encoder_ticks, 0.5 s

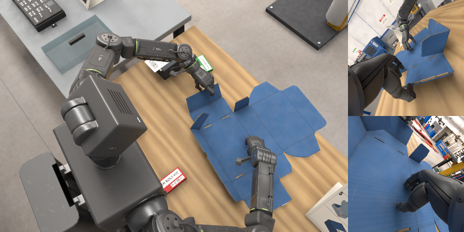R joints 45 29 -71 79 63 -41 -16, 522 -54 815, 1 0 -100, 52 85 1, 45, tips 11 10 104, 18 70 105, 3 66 105, -10 68 102, -23 70 92. L joints 45 56 -70 79 -51 45 95, 501 233 872, 8 -27 -96, -29 91 -28, 27, tips 14 -13 90, 13 -69 91, 5 -37 62, -8 -34 56, -18 -33 50. Torso joints 801. Base. Camera 84 -303 2034, 19 40 -90, 86 -51 -4
2560,2380,1237,2949,2763,1580,1863,45,11,10,104,18,70,105,3,66,105,-10,68,102,-23,70,92,2566,2685,1251,2949,1463,2563,3133,27,14,-13,90,13,-69,91,5,-37,62,-8,-34,56,-18,-33,50,801,0,0,2048

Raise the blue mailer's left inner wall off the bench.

2550,2373,1234,2927,2769,1597,1845,30,13,16,104,18,71,105,3,67,105,-10,68,102,-23,70,92,2533,2660,1280,2841,1509,2620,3034,30,15,-9,90,13,-69,91,5,-37,62,-8,-34,56,-18,-33,51,799,0,0,2048
